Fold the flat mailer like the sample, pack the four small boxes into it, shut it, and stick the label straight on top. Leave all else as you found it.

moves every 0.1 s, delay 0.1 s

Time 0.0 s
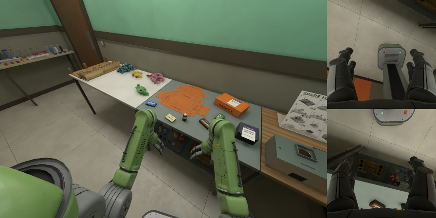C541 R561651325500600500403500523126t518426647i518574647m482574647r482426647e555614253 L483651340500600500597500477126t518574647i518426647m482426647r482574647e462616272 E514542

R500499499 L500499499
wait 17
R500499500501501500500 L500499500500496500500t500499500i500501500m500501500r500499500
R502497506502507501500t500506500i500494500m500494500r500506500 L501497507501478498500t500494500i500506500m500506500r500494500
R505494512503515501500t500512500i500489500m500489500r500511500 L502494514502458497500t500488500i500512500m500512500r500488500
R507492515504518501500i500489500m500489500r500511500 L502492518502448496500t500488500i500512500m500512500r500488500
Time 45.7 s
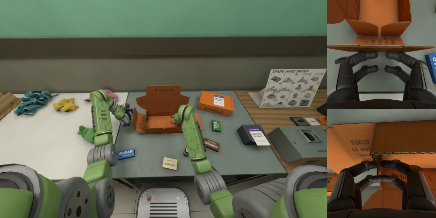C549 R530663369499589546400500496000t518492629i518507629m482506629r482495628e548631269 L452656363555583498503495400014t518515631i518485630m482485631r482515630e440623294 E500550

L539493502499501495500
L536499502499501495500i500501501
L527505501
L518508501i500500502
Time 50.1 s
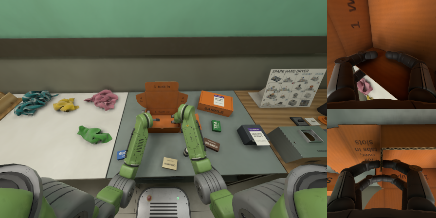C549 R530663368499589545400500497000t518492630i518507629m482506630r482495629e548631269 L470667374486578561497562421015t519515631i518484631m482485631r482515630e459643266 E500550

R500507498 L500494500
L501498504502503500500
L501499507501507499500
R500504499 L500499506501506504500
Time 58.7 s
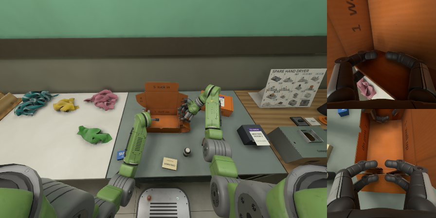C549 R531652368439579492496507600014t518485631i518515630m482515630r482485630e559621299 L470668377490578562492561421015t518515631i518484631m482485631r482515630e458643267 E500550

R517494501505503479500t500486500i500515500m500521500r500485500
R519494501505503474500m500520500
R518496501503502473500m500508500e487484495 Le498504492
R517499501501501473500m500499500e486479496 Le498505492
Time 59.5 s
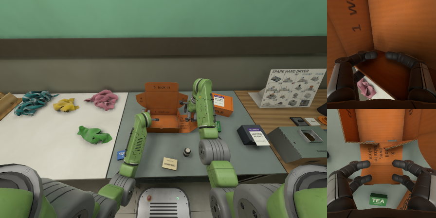C549 R544652369488599500501500600044t518470631i518530631m482531631r482470630e552612295 L470668377490578562492561421015t518515631i518484631m482485631r482515630e458644267 E500550

hold
R499505500
R497519500500500501500
R495532500
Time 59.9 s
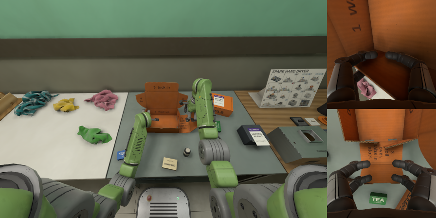C549 R544653369489599500501500600044t518470631i518530631m482530631r482470630e552614295 L470668377490578562492561422015t518515631i518484631m482485631r482515631e458644267 E500550

R493536499
R491532499 Lr500499499
R486525500 Lm500499500
R482519500500500499500
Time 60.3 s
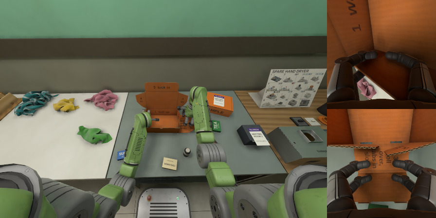C549 R541667369489599500501500600044t518470631i518530631m482530631r482470630e550622294 L470668377490578562492561422015t518515631i518484631m482485631r482515631e458644267 E500550

R479514500501500498500
R479510500501500498500
R479507500500500498500
R478505500500500498500
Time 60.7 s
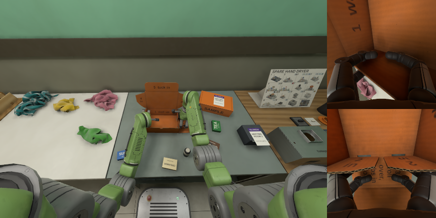C549 R534672369491600500501500600044t518470631i518530631m482530631r482470630e548624294 L470668377490578562492561421015t518515631i518484631m482485631r482515630e458644267 E500550

R477504500500500498500 Lm500501500
R476502500
R476501501500500498500
R479501501
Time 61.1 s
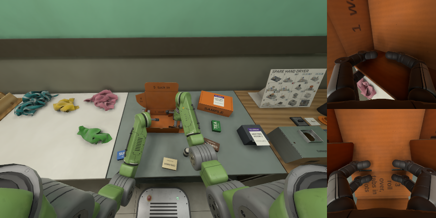C549 R525674369493600500502500600044t518470631i518530631m482530631r482470630e544624295 L470668377490578562492561421015t518515631i518484631m482485631r482515630e458644267 E500550

R488501502
R496500503t501499499 Lr500500501
hold
Lr500501501
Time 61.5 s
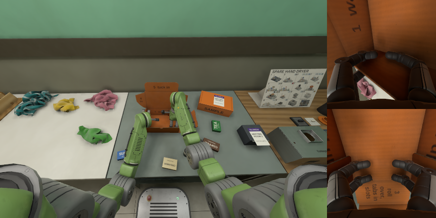C549 R520674370494600500502500600043t518470631i518530631m482530631r482470630e541623296 L470668377490578562492561421015t518515631i518484631m482485631r482515630e458644267 E500550

hold
hold
R501485499t499505501i500496500m500495500r500504500
R503470497t499511501i500490500m500490500r500510500 Lr500500499
R505459497t499512500i500488500m500488500r500512500
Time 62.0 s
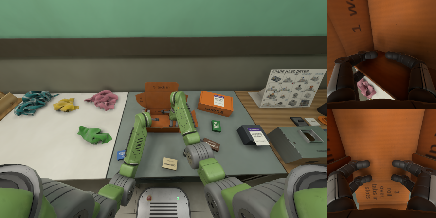C549 R520672370494600500502500600042t519471630i518529631m482530631r482470630e541623296 L470668377490578562492561421015t518515631i518484631m482485631r482515631e458644267 E500550

R507457498499500501500t500509500i500489500m500489500r500512500
R518461499499500504500t500506500i500495500m500495500r500505500e510477503 Le498504491
R532469499499500507500i500497500m500496500r500504500 Lm500499500
R546481498500500509500t500496499i500495498m500495498r500504498
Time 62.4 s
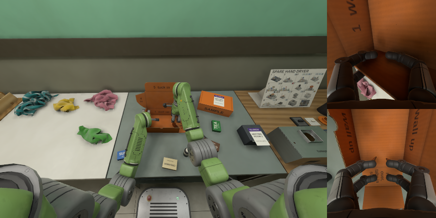C549 R525654369491600500502500600017t518484631i518516631m482517631r482483630e545614296 L470669377490578562492561421015t518515631i518484631m482485631r482515630e459645267 E500550

R554491498500499510500t500497500i500499500m500498500r500502500
R557497498500499511500t500499500m500499500
R557500498500500511500t500504499i500497499m500496499r500503499
R556504498500500511500t500503500i500501500m500501500r500500501
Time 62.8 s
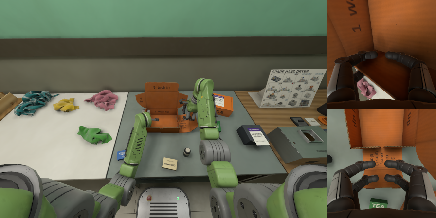C549 R544650369478597500501500600017t518481631i518514630m482514630r482485630e554613295 L470669377490578562492561421015t518515631i518484631m482485631r482515630e458645267 E500550

R556510498500500511500t500502499i500498499m500498499r500502499
R554516498500500512500t500501501i500502501m500502501r500499501 Lm500501500
R550518499500500511500 Lr500500501
R531513499
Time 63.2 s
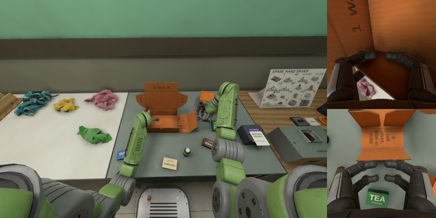C549 R566654368461592501501500600013t518485630i518514630m482513630r482486630e567613296 L470669377490578562492561421015t518515631i518484631m482485631r482515630e458645267 E500550

R511505500500501502500
hold
R498499500500500499500
Rr500499500
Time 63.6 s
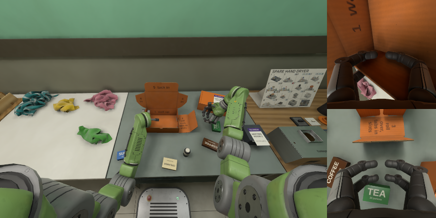C549 R574657368455589501502500600014t518485631i518515630m482514631r482486630e572613297 L470669377490578562492561422015t518515631i518484631m482485631r482515631e458645267 E500550

Lm500499500
R498502500500500501500
R489515501498499504500 Lr500499499
R479529501497498507500
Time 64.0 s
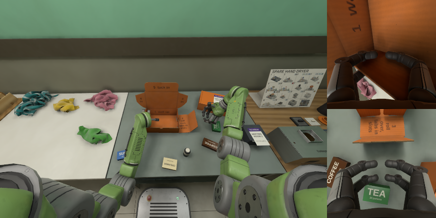C549 R574657368455590500501500600014t518485631i518515630m482515631r482485630e572613297 L470669377490578562492561422015t518515631i518484631m482485631r482515631e458645267 E500550

R474531501497498508500
R474523501498499506500
R476514501499499504500
R478506500
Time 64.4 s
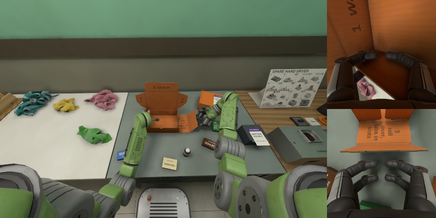C549 R563669368447584495498505600014t518485631i518515630m482515631r482485630e570619299 L470669377490578562492561421015t518515631i518484631m482485631r482515630e458645267 E500550

R479493500 Lm500501500
R480481500
R480474500 Lr500501500
R479474500500500501500
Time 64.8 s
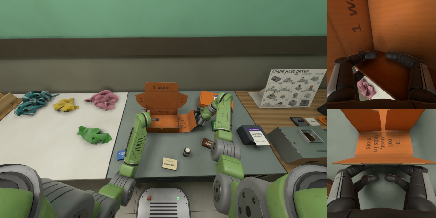C549 R555665368446584495498505600014t518485631i518515630m482515631r482485630e566619298 L470669377490578562492561422015t518515631i518484631m482485631r482514630e458645267 E500550

R474475500499500502500
R467477500499499502500
R462483500499499503500
R462489500499499505500
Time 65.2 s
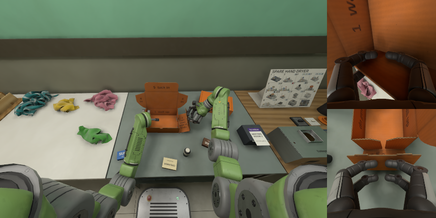C549 R545656368445583494498505600014t518485631i518515630m482515631r482485630e563618298 L470669377490578562492561422015t518515631i518484631m482485631r482515630e458645267 E500550

R466496500498499506500 Lm500499500
R471499500498499505500
R481501500499499503500m500501500
hold
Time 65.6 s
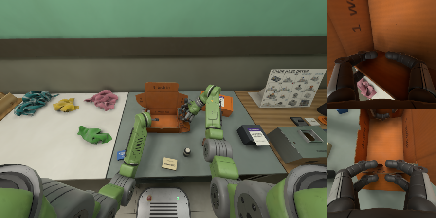C549 R530653368439579492496507600014t518485631i518515630m482514630r482485630e558620299 L470669377490578562492561421015t518515631i518484631m482485631r482515630e458645267 E500550

hold
hold
Lr500499501
hold
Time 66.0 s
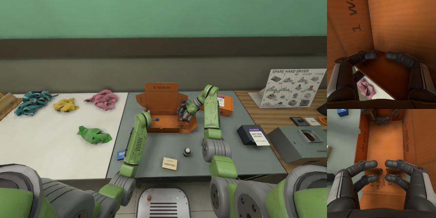C549 R529653368439579492495507600014t518485631i518515630m482515630r482485630e558620299 L470669377490578562492561421015t518515631i518484631m482485631r482515630e458645267 E500550

R500500500
R501500500 Lm500501500
hold
Lr500500499
hold
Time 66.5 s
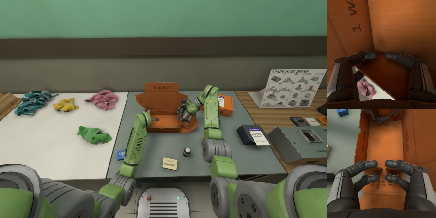C549 R530653368439579492495507600014t518485631i518515630m482515630r482485630e559620299 L470669377490578562492561422015t518515631i518484631m482485631r482514631e458645267 E500550

hold
R518493499501501496500
R537487499502502493500 Lr500501500
R548486499503502491500e514481497 Le498504491
R549492499502502491500e514481497 Le498504492
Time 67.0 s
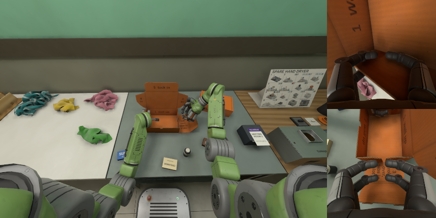C549 R540650368443582494498505600014t518485631i518515630m482515630r482485630e561618298 L470669377490578562492561422015t518515631i518484631m482485631r482515630e458645267 E500550

R550497499502501492500
R549502499502501493500 Lm500499500
R545509499502501494500
R538517499501501495500
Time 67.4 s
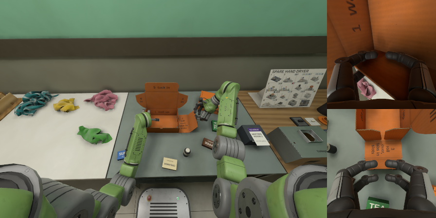C549 R562650368453588499500501600014t518485631i518515630m482515630r482485630e568612298 L470669377490578562492561421015t518515631i518484631m482485631r482515631e458645267 E500550

R523528500501500496500
R506535500
R493536500
R486531500500501499500
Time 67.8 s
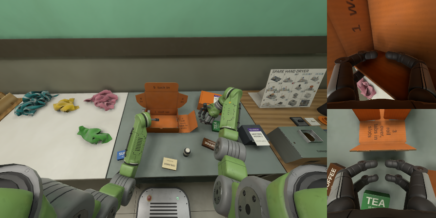C549 R567664368456590499500501600014t518485631i518515630m482515630r482485630e569618297 L470669377490578562492561421015t518515631i518484631m482485631r482515631e458645267 E500550

R483526500501501496500 Lm500501500
R482521500501500492500
R483515500501500488500
R483510500500500487500
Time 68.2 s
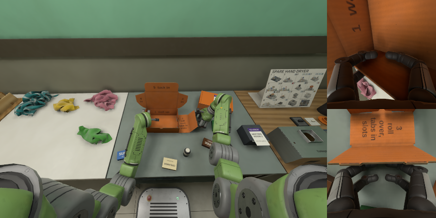C549 R562672368462593500500500600014t518485631i518515630m482515630r482485630e566623295 L470669377490578562492561421015t518515631i518484631m482485631r482515631e458645267 E500550

R483505500500500490500
R483501500500500495500
R487496500500500502500
R491491500500500509500
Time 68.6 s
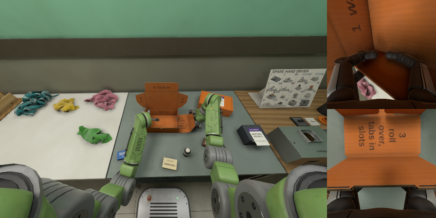C549 R555674368472596500501500600014t518485631i518515630m482515630r482485630e560625293 L470669377490578562492561421015t518515631i518484631m482485631r482515631e458645267 E500550

R491488500500500514500
R489486499499500515500
R486484499497499515500
R483483500496498515500 Lr500499500
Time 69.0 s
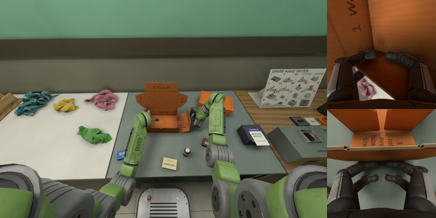C549 R551668368454589499500502600013t518485630i518515630m482515630r482485630e562623295 L470669377490578562492561421015t518515631i518484631m482485631r482515631e458645267 E500550

R480483500496497513500
R477483500496497511500t500499500e500489509 Le499504491
R475483500497498509500
R473484500498499506500i500501502
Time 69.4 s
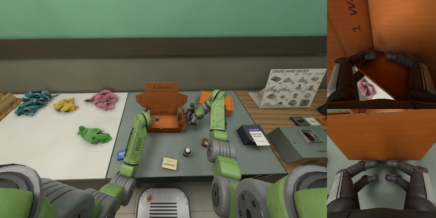C549 R543662368442581493497506600014t518485631i518515630m482515630r482485630e563620298 L470669377490578562492561421015t518515631i518484631m482485631r482514630e458645267 E500550

R472486500 Lm500499500
R473489500500499501500 Lr500501500
R483494500
R493499500
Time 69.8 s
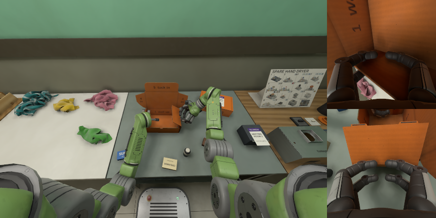C549 R533656368439579491495507600015t518484631i518515631m482515630r482485630e560620299 L470668377490578562492561421015t518515631i518484631m482485631r482515630e458645267 E500550

hold
Ri500501500
R499500500
R492497500 Lm500501500
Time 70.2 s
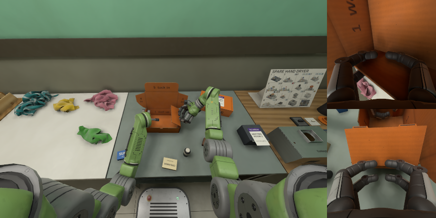C549 R532656368439578491495507600014t518484631i518515631m482515630r482485630e559620299 L470669377490578562492561421015t518515631i518484631m482485631r482515631e458645268 E500550

R485495501
R484501500501500497500
R488508500502501494500
R493510499503502491500
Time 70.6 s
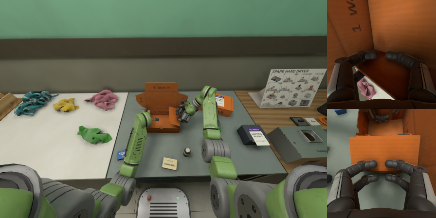C549 R527656369441580492495506600014t518484631i518515630m482515630r482485630e557620299 L470668377490578562492561421015t518515631i518484631m482485631r482515631e458645267 E500550

R496510500503502489500
R498511500504503488500
R498512500504503487500
R499512499502501486500t500500501i500502502m500500501
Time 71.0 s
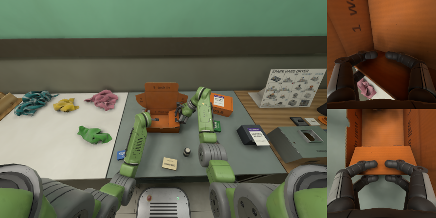C549 R526660369453588499500501600014t518485630i518514630m482515630r482485630e554622296 L470669377490578562492561422015t518515631i518484631m482485631r482515631e458645268 E500550

R500511500500500486500
R500510500500500485500 Lm500499500
R500510500502501485500r500500501
R500510502510502486500
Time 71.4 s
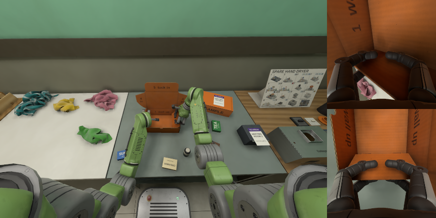C549 R527664369472596501500499600014t518485630i518515631m482515630r482485630e550623295 L470669377490578562492561421015t518515631i518484631m482485631r482515631e458645268 E500550

R501509506520503487500 Lr500499501
R502506509526504487500
R503504510528504488500i500499499
R504503512529503488500t500500501
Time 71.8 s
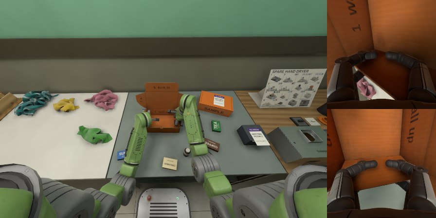C549 R528666373492594533503467594016t518485631i518516632m482515631r482485631e546632281 L470669377490578562492561421015t518515631i518484631m482485631r482514631e459645268 E500550

R505502513529502488500 Lm500501500
R507501512524501487500 Lr500500499
R508501509517499485500t500501500r500500499 Lr500501499
R508501506510499482500
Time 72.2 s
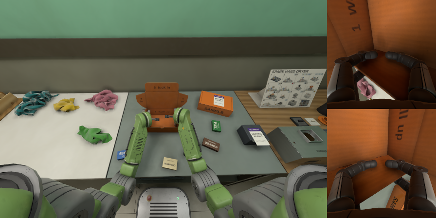C549 R529665378508579561496439579015t519484631i518515631m482515631r482485631e546638270 L470669377490578562493561421015t518515631i518484631m482485631r482514631e459645268 E500550

R508501503505499481500
R506501502502500487500t500502500
hold
R505503502501500498500
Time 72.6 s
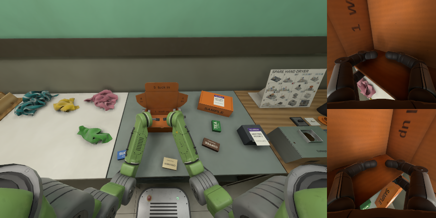C549 R530665378520575563486438577015t519484631i518515631m482515631r482485630e545639269 L470669377489578562493561421015t518515631i518484631m482485631r482515631e459645268 E500550

R505504502501500500500
R504507502501500502500t500502499r500500501
R504511502501500505500t499502499
R504517502501500504500
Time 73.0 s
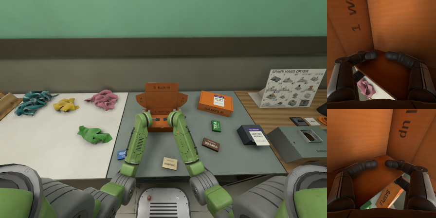C549 R530666378517575563488438577013t519486630i518515631m482515631r482485630e545639269 L470669377489578562493561421015t518515631i518484631m482485631r482515631e459645269 E500550

R503521501
R503520500
R503518500501500500500t500499501
R503513501503500503500t500499501
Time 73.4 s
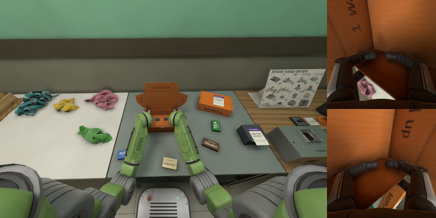C549 R530668379514577562490439579012t518487630i518515631m482515631r482485631e546639271 L470669378489578562493562421015t518515631i518484631m482485631r482515631e459645269 E500550

R502509502504500504500t500498501r500499500
R502508502505500503500
hold
R502508501
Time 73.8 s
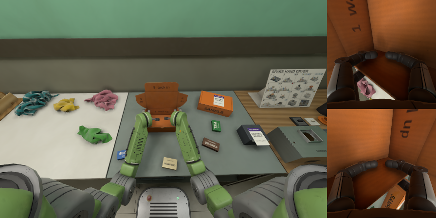C549 R530668379511578562493438578014t518485631i518515631m482515631r482485631e546639270 L470668377489578562493561421015t518515631i518484631m482485631r482515631e459645269 E500550

Rr500500499 Lm500499500
R502507501
R502500501
R502493501
R502492501503498501500
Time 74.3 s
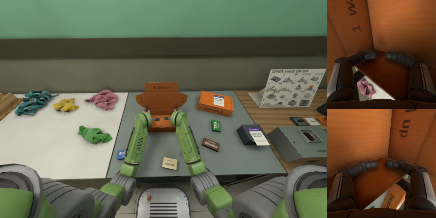C549 R530667379511577563493438578015t518485631i518515631m482515631r482485630e546639269 L470668377489578562493561421015t518515631i518484631m482485631r482515631e459645268 E500550

R502495500502497501500 Lr500499500
R502498500501498497500t501501499
R503498501501499491500
R503499501501499487500
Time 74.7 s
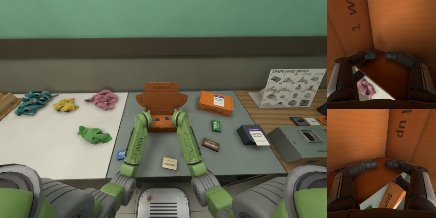C549 R531666379511576564490437577015t519485631i518515631m482515631r482485630e546639268 L470668377489578562493561421015t518515631i518484631m482485631r482515630e458645268 E500550

R504499501501499487500
R504500501500500492500
R505501501t499500500 Lr500501500
R505502501r500500501
